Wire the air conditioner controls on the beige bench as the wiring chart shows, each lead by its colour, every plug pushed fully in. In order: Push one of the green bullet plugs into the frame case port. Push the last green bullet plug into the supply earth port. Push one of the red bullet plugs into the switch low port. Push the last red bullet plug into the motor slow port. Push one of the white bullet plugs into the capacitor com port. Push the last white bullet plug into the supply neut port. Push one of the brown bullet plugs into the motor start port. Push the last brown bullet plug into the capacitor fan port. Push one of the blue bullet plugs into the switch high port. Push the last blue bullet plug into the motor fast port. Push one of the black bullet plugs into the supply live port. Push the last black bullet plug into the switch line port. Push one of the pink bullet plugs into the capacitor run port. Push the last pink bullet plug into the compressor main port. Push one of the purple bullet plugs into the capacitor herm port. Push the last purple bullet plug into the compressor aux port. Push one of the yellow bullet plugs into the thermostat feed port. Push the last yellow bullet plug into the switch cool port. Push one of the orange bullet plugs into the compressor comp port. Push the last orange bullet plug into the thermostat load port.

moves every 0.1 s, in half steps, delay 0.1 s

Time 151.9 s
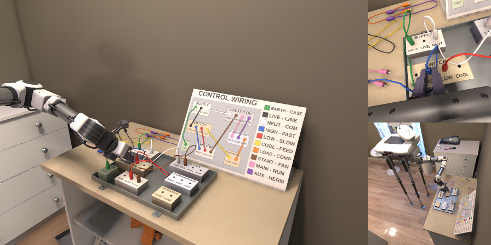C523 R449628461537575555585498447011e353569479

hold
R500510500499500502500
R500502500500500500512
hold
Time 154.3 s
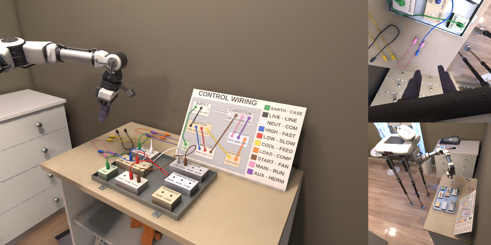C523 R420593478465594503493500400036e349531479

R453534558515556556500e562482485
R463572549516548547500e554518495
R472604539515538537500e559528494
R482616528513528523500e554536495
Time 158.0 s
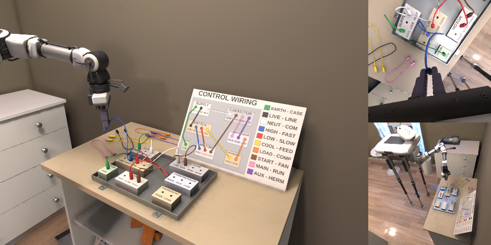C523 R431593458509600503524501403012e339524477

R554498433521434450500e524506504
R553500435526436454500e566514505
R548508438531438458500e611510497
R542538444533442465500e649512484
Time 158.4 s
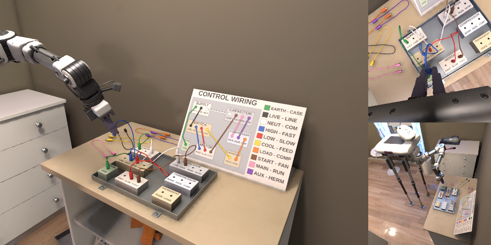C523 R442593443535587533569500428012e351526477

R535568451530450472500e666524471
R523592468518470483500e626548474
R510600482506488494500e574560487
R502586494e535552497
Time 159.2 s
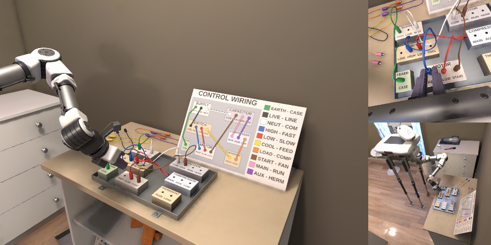C523 R448619435536577554584498446012e379539473

hold
hold
R500508500
R500516500
R500522500
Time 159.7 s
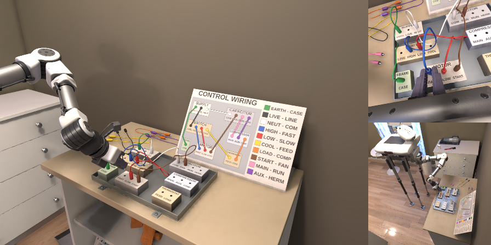C523 R448619435536577553584498446012e379540473

R500524500
R500522500
R500518500
R500518500e504506499
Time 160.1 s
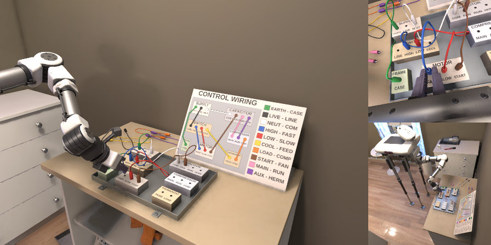C523 R448624435535577554584498447012e380543473

R500520500e508508496
R500524500e504510499
R500528500
R500526500
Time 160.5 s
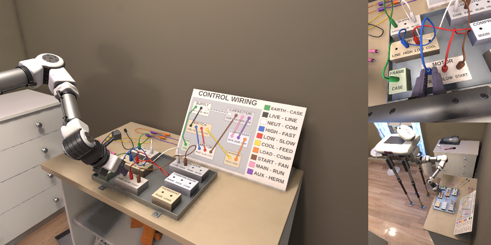C523 R448627435536576554585498447012e382545472

hold
hold
R500510500497500501500
R500502500500500500511
R500500500
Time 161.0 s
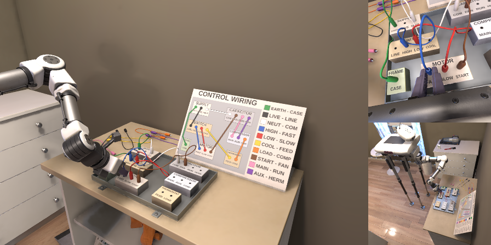C523 R448628436536575555585498447012e382545472

hold
hold
hold
hold
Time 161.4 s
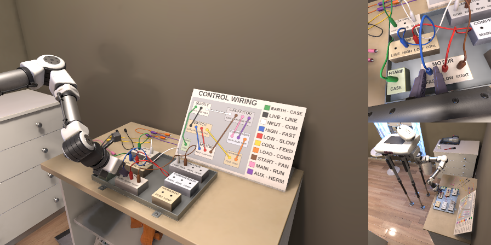C523 R448628436536575555585498447023e382545472

R499496497
R492478487
R483456475500502500500e499474497
R481420481497506503500e475444504
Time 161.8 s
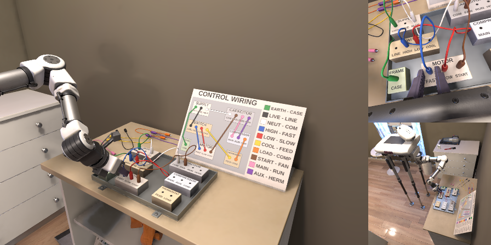C523 R447626435536575555585498447023e382545472

R484392497494510506513e446424512
R487380519489516509500e408418518
R488388536485524512500e377426521
R484412562479536520500
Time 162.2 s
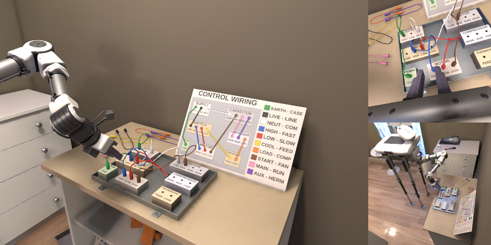C523 R444606433537579549580499440031e371531474

R479440584474548527500
R477468596472554533500
R474488599474558535500
R472500604478560541500
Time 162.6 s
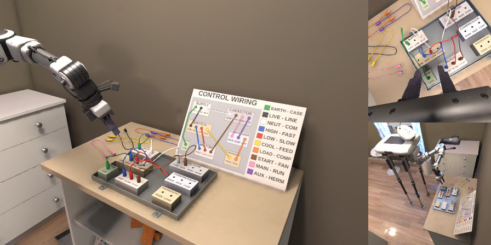C523 R440592449533591523558500419036e341525477

R468504609481562544500
R465508613488564549500
R462512616494566549500
R460520620500566551500e563500500
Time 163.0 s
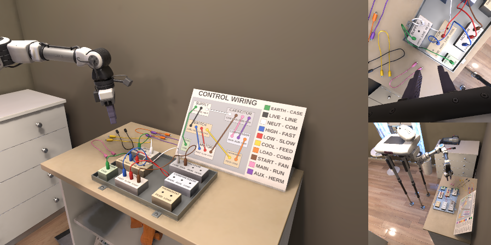C523 R433592472509600501518499402036e338531479

R461526624506564551500e573496497
R464532627513564551500e573498495
R465538630520564549500e567506495
R467542630525564546500e557506494
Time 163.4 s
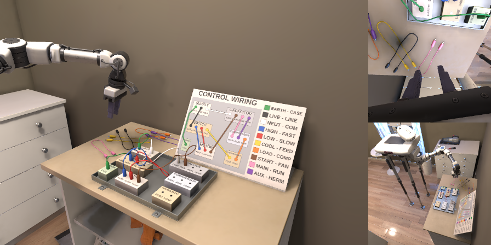C523 R425598501471595510466499406036e355532478

R469542631530564544500
R474548628534562539500
R479560621535560533500
R484570604534552526500e514526503
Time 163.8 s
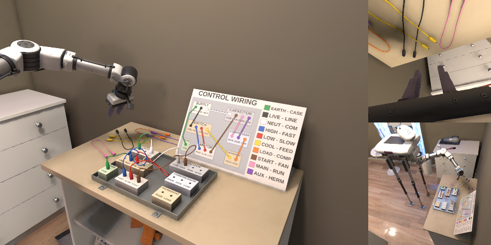C523 R419609527457579543429501429036e361536478

R490576581527542520500e511536504
R496566558521532513500e508534503
R498552539516522508500
R501528522511514504500
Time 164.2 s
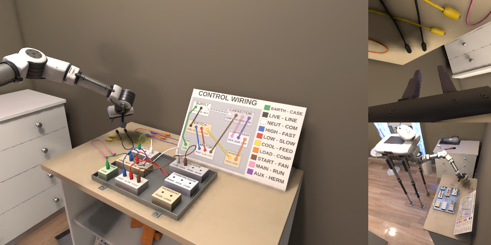C523 R416622542462566564414500449036e362541479

R502512507
hold
hold
R498516499498502499500
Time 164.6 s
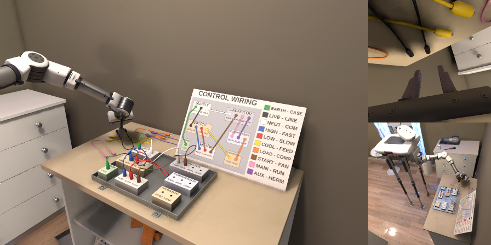C523 R416626545465562570411501454036e363544479

R496534501497506497500
R494546500495506496500
R496546501494506498500e488532504
R498542499e486542504
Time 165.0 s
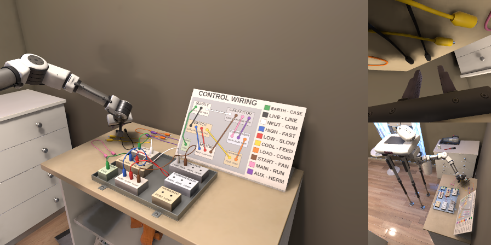C523 R416631545468564569410502456036e361546479

R500534500
R500520500
hold
hold
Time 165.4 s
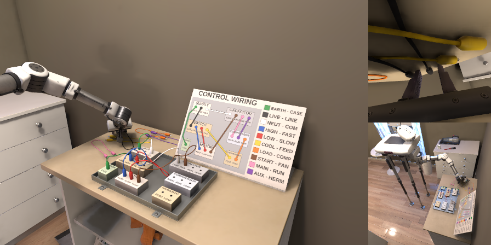C523 R415638545469565569409501458036e360553480

R500502500500502500465
hold
hold
hold
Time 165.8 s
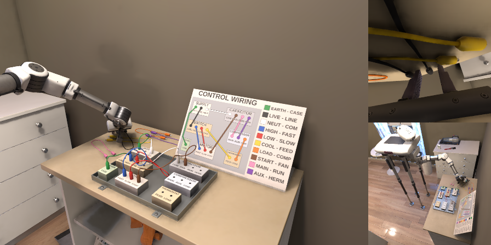C523 R415638545469565569409501458029e360553480

hold
hold
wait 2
R500488500
R503472499499498497500
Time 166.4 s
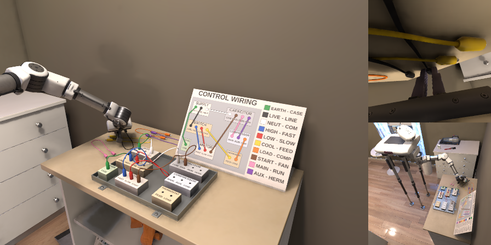C523 R415638545469565569409501458011e360553480

R501456498493490496500
R499450497485482493500
R498436499480476489500
R501424498477470486500
